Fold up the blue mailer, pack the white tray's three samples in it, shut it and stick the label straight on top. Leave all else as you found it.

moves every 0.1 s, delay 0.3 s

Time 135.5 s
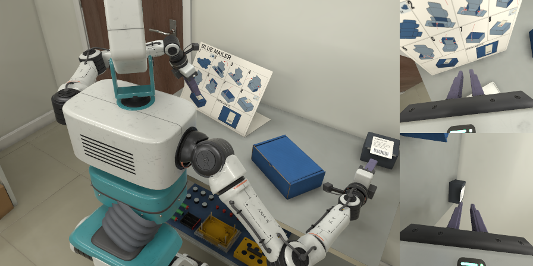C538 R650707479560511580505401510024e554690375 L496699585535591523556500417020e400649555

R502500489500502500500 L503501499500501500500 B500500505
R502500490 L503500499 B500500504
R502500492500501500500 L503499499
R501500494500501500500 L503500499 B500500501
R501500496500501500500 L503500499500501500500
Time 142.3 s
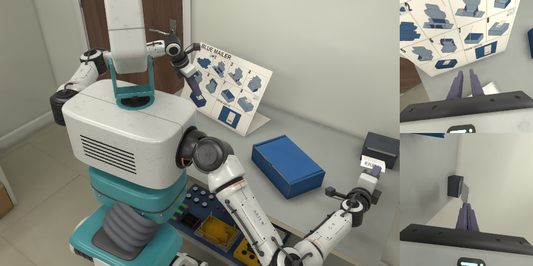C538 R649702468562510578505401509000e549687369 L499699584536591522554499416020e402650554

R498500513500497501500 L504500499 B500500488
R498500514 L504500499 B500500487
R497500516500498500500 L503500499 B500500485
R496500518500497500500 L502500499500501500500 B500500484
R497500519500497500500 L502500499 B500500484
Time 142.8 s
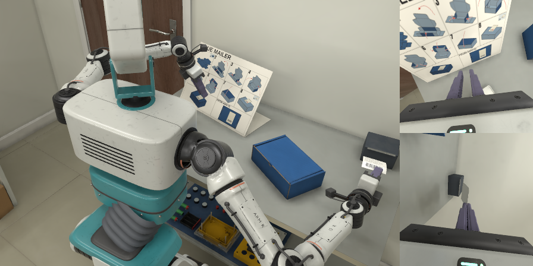C538 R649702467562510578505401509000e549686367 L506699581537591520550499413020e408650556

R497500521500497500500 L502500499 B500500483
R497500522500497500500 L502500499 B500500482
R497501523500497500500 L502500499 B500500481
R496501524500496500500 L502500499500501500500 B500500480
R496500526500496500500 L502500499 B500500479
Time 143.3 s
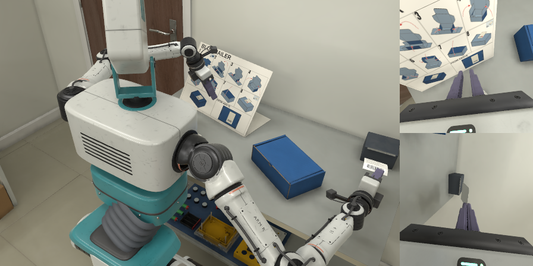C538 R649702465563510577505401509000e550686364 L516699577538591518544499410020e416650558

R496500527499496500500 L502500499 B500500478
R496500528499496500500 L502500499 B500500478
R495500529500496500500 B500500478
R495500530500495500500 B500500477
R495500530500495500500 L501500500 B500500477
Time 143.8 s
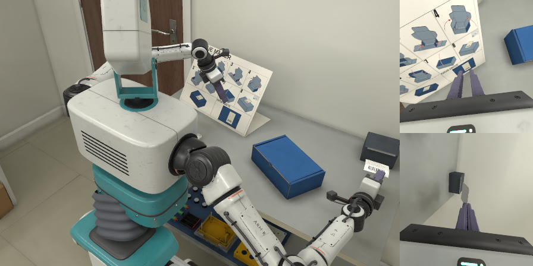C538 R649702463564510576505401509000e550686362 L528699571539591514536499407020e427650560

R495500531500496500500 L501500499 B500500476
R495500531500496500500 L501500499 B500500476
R496500531500495500500 B500500476
R495500533500495501500 B500500476
R495500533500495501500 L500500500500501500500 B500500476
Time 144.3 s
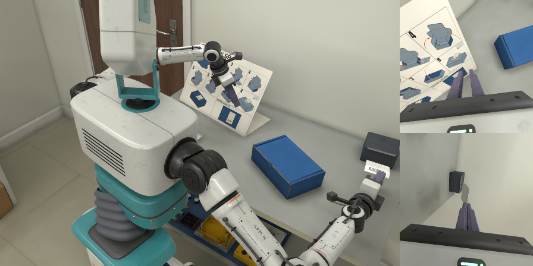C538 R649702462564510576505401509000e551686360 L540699563540591511527499404020e438650561

R495500532500495500500 B500500476
R495501533500495500500 B500500476
R495500533500495500500 B500500476
R495499533500495500500 B500500476
R495500532500495500500 B500500476
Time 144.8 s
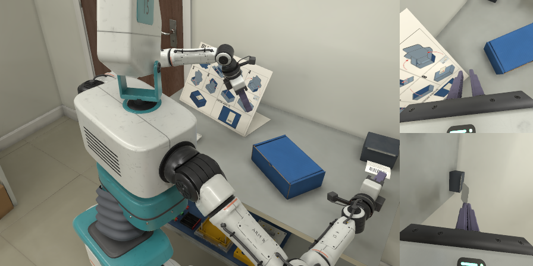C538 R650702461564510576505401509000e551686359 L551699553541591507517499401020e450650561

R495500532500495500500 B500500477
R495500532499495500500 L499500501 B500500478
R495500532499496500500 L499500502500499500500 B500500478
R496500530500496500500 L499500501 B500500479
R496500530500495500500 L499500500 B500500480
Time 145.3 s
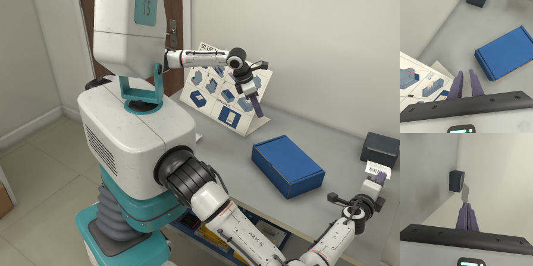C538 R650702461564510576505401509000e551686360 L561699543541591503508499400020e462650561

R496501529500496500500 L499500501 B500500480
R495500528500496500500 L499500502 B500500481
R496500527500496500500 L499500501 B500500482
R496500526500496500500 L499500501 B500500483
R496500525500496501500 L499500501 B500500483
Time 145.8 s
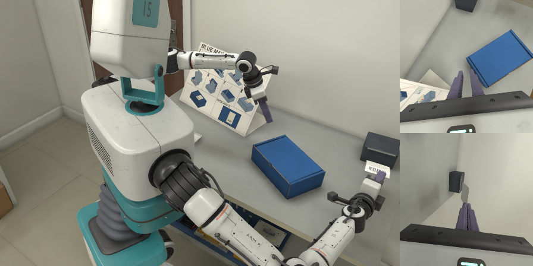C538 R650702462564510576505401509000e551686361 L569699535542591500501500400020e471650560

R497500523500497500500 L499500501500499500500 B500500484
R497500522500497500500 L498500502 B500500486
R497501522500497500500 L498500503 B500500487
R497499520500497500500e504503514 L498500503 B500500488
R497501518e503503512 L499500502 B500500489
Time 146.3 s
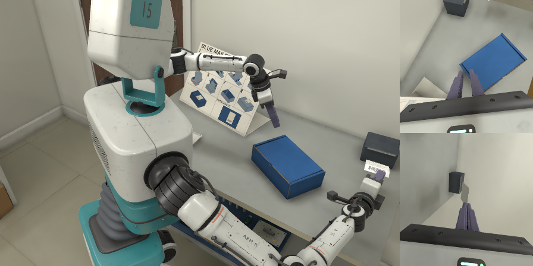C538 R649702463564510577505401509000e550686363 L575699527541591497495499400020e479650558

R498499516500498500500e504501511 L499500502500499500500 B500500490
R497499515500497500500 L498500503 B500500492
R498500514 L498500503 B500500493
R498501512500499500500 L498500503 B500500494
R499500509500499500500 L499500502500499500500 B500500495
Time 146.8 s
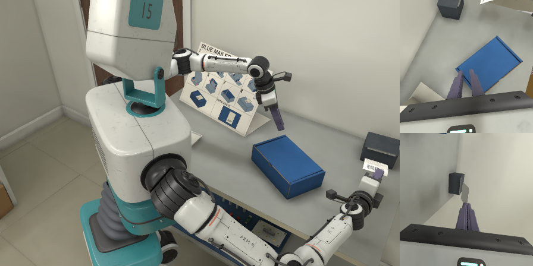C538 R649702465563510577505401509000e549688366 L578699523541591496491499400020e483650558

R499500508500498500500 L499500502
R499500507 L498500502 B500500499
R499500505 L498500503
R499500504 L498500502
L499500501500499500500
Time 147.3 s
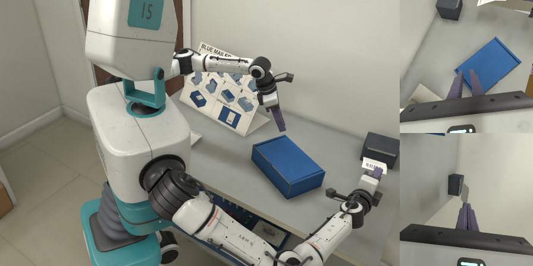C538 R649702467562510578505401509000e549688368 L579699522541591496490500400020e484650558

R500500501
hold
R500500501500499500500 L500500501
hold
hold
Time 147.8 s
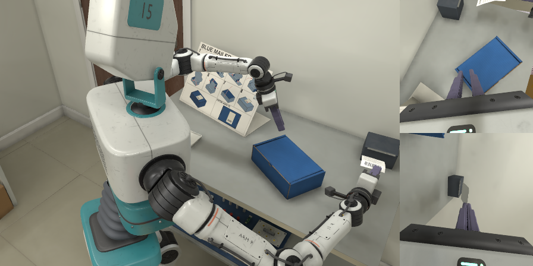C538 R648702469562510578505401509000e549688369 L578699522541591496491500400020e484650558

hold
R484499503500503500500
R466498505500507500500e505474470
R457498505500509500500e506470473
R452502504500510500500e503480483
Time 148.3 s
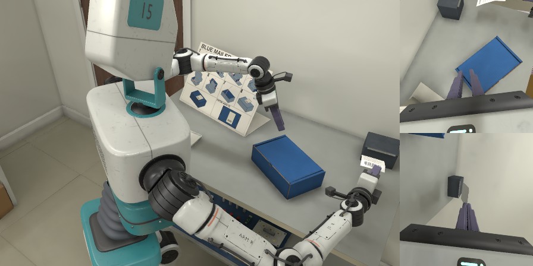C538 R648702469561510578505401509000e549688369 L578699523541591496491500400020e484650558

R447502505500510500500
R445501506500511500500
R445500508500511500500 L501499498
R446500510500511500500 L505499495
R449500511500511500500e498523529 L509499491
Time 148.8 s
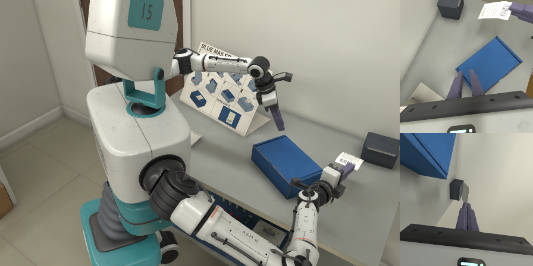C538 R624701472573510567506401508000e550677358 L578699523541591496491500400020e484650558

R452500515500512500500e497527540 L510498489
R456501520500512499500e493531551 L509498490500499499500
R461502525501513499500e488531560 L509498490
R465503527501513500500e483527563 L510498490
R470504526500512500500e481521559 L509499490
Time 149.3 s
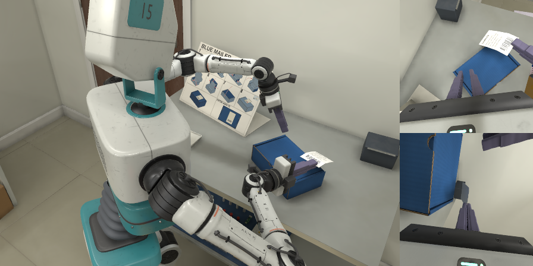C538 R595702477586511550509401507000e549688369 L581699519541591496491500400020e487650556

R475504522500510500500 L507499492
R483502515500506500500 L505499495
R491501508500503500500
R496500503 L501500499
hold
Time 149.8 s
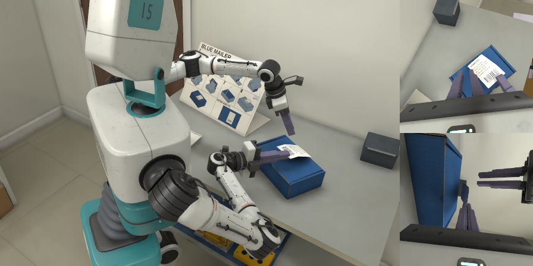C538 R577704490595511529510401505000e540701401 L586698514542591496492500400020e492649551

hold
hold
R501508500 L509514488500499500500
R501515500 L517527477
R500515499 L516530477
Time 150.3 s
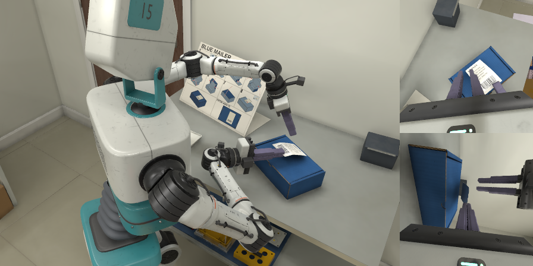C538 R574704492596511527510401505000e538702405 L587698513542591496492500400020e492649550

R498511498 L511524484
R497510499 L506519492
R498509499 L503517498
R498505499 L501515500
R499502500 L501514500
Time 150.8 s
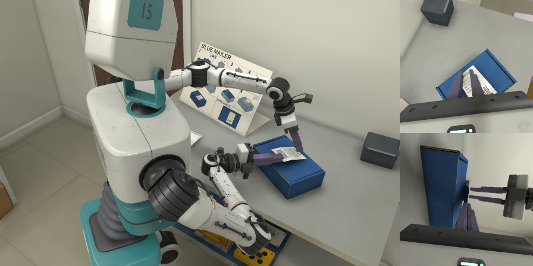C538 R574711492596510527510401505000e536704404 L593710504542591497493500400020e498654542

L501508500
R500500500500500500512
L500505501
hold
hold
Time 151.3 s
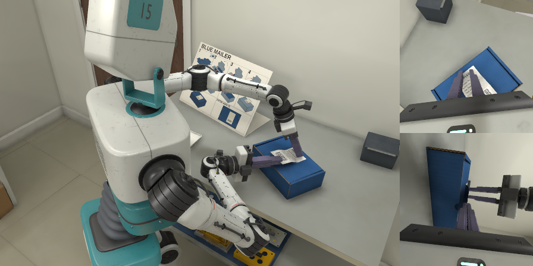C538 R574713492596511527510401505000e535705403 L594716504542591497493500400020e499658541

hold
hold
hold
hold
hold
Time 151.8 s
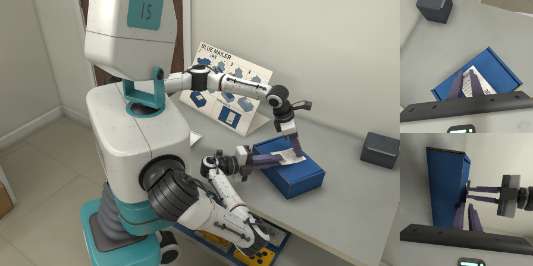C538 R573713492596510527510401505012e535705403 L594716504543590497493500400020e499658541

R491499498
R481497495
R471495491500499500500e487511496
R472493487500497500500e482516486
R484491474500490500500e496509455
R499489462500482500500
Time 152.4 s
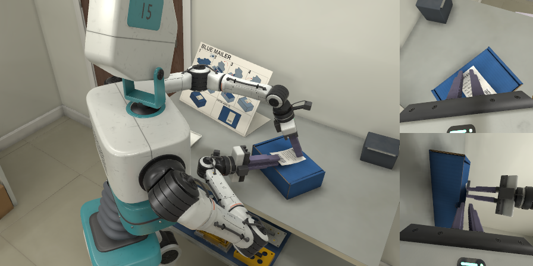C538 R569712491596510527510401505012e534706403 L594716504542590497493500400020e499658541

R508489459501479500500 L500502500
R511490463501479499500 L500499501
R511491464500480499540 L499496500500500500500
R511490465500479500540 L491496496e497494506
R512489466501478500540 L482498491
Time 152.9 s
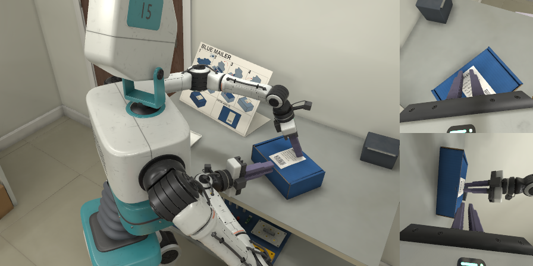C538 R563707475587511549509401507012e536704374 L594716504542591497493500400020e499658541

R511490469500480500540 L482501492
R509493475500483500535 L491505496
R509494481500484499500 L498507499
R508495483500485500500 L500507500
R507495484500487500500
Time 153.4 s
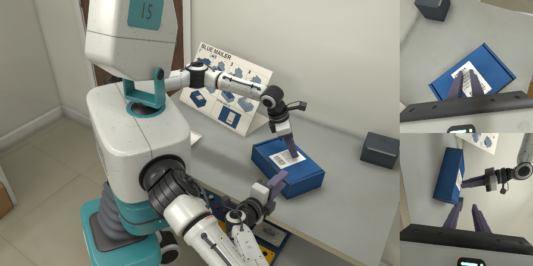C538 R569701456561510579505401509046e534670332 L588715501543590497493500400020e496656545

R507496487500489500500 L500503500
R507496488500490501500 L500501500
R506496488500490501500 L500499500
R505496488500490500500 L500497499
R503497491500492500500 L494496496
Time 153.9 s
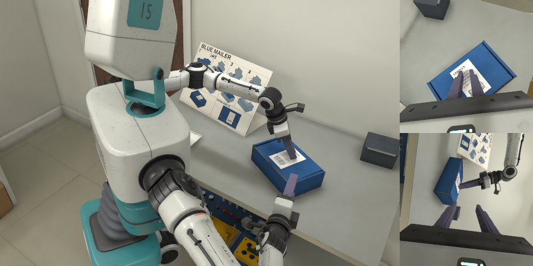C538 R573698447539510592502401510060e526655322 L587716501543590497493500400020e496657545

R501499496 L483498491
L481502491
R499500500500499500500 L489508496
hold
L500498500
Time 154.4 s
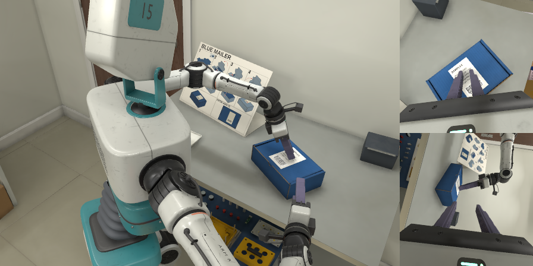C538 R576696441525510596501401511060e524652321 L584715499542590497493500400020e495657546

L493496496
R500500501 L482496491
L481502491
L490508495
L498509499
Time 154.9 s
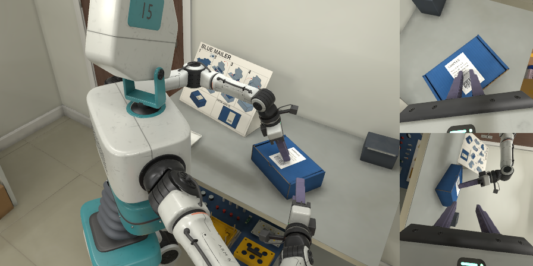C538 R576696441524511596501401511060e524652321 L580715497542591497493500400020e494658548

hold
hold
L500506500
hold
L499498502499499501540
L497485506498498501500e497490505
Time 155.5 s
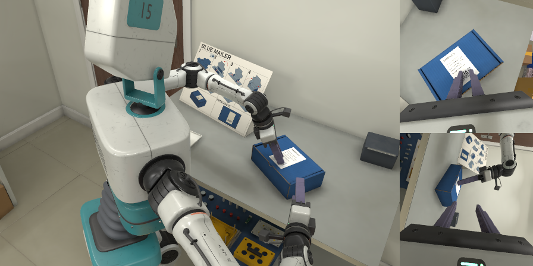C538 R575696441524510596501401511060e524652321 L575716495543590497493500400020e492659549

L491472518496493501500e488485515
L482470534493487501500e476487525
L476473545491483501500
L475473548489481502500
L476475546490482502500
L478478542491484502500
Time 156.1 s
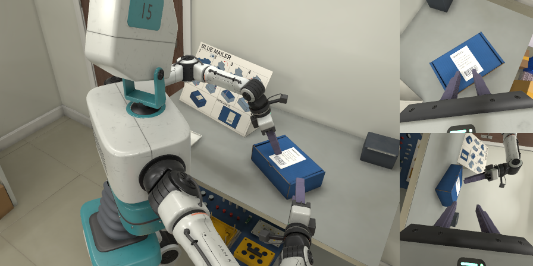C538 R575697441524510596501401511060e524652321 L570707503542591497504494400048e486654556

L482483533493487502500
L489489520496492501500
L495494510498496501500
hold
hold
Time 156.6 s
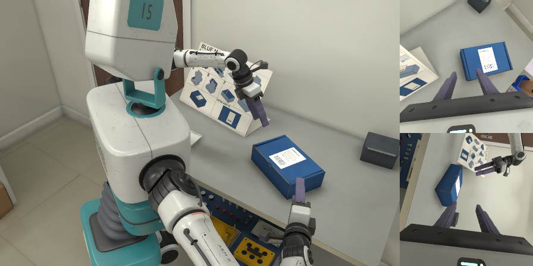C538 R575696441524510596501401511060e524652321 L558694527541591493535477409060e467651568

hold
hold
hold
hold
hold
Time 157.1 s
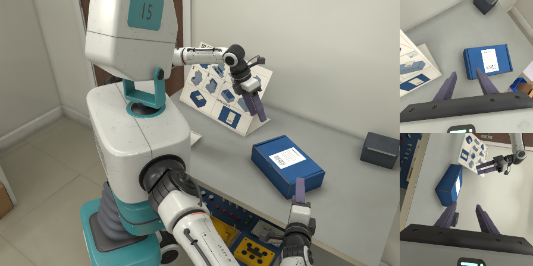C538 R575696441524510596501401511060e524652321 L557693529541591493538476411060e466651569

hold
hold
hold
hold
hold
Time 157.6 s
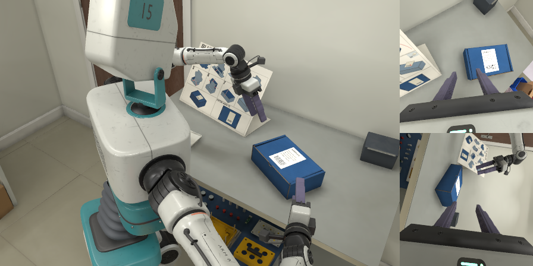C538 R575696441524510596501401511060e524652321 L557693529541591493538476411060e466651569

done
